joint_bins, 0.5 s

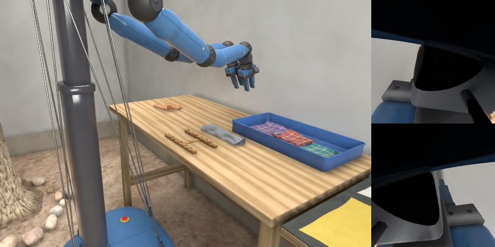R joints -14 54 45 -1 -77 -75, 779 -42 185, 37 8 -93, 93 -3 37, 30. L joints -14 54 46 1 -77 -78, 779 42 185, 37 -11 -92, -93 0 -37, 30. Torso joints 695. Base. Camera -334 -1092 478, 52 79 -32, 84 -55 1

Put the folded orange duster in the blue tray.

128 128 128 128 128 128 82 128 129 127 128 129 128 82 128 128 236 128
